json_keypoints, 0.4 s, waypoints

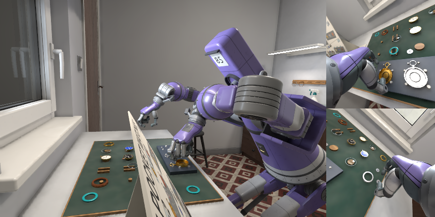R 541 -242 861, 1 1 -100, 99 17 1, 15, tips 18 26 106, 17 68 108, 6 44 74, -10 40 66. L 463 93 826, 0 0 -100, -86 -51 0, 32, tips 16 -14 108, 16 -80 109, 6 -43 74, -10 -40 66. Base. Camera 675 717 1114, -21 -96 -15, -98 21 3
{"right": {"points": [539.8, -243.2, 981.1, 523.2, -245.4, 861.0, 558.2, -239.3, 861.3], "thumb": [17.5, 25.6, 106.3], "index": [17.2, 68.5, 107.7], "middle": [6.0, 43.5, 74.4], "ring": [-10.4, 40.3, 66.3]}, "left": {"points": [462.8, 92.5, 946.3, 440.5, 79.2, 826.2, 485.5, 106.2, 826.3], "thumb": [16.0, -14.0, 108.1], "index": [15.7, -79.5, 109.2], "middle": [6.4, -43.5, 74.2], "ring": [-9.9, -40.5, 66.1]}, "base": [0.0, 0.0, 0.000]}

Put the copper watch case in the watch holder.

{"right": {"points": [540.2, -242.5, 981.0, 523.5, -244.8, 860.8, 558.7, -238.7, 861.2], "thumb": [17.6, 25.3, 106.4], "index": [17.1, 68.6, 107.7], "middle": [5.9, 43.5, 74.4], "ring": [-10.4, 40.2, 66.4]}, "left": {"points": [505.2, 157.2, 960.5, 479.1, 153.8, 840.6, 530.9, 161.2, 840.5], "thumb": [15.2, -14.1, 108.8], "index": [14.9, -80.2, 109.9], "middle": [6.4, -43.6, 73.7], "ring": [-9.9, -40.5, 66.2]}, "base": [0.1, 0.5, 0.000]}
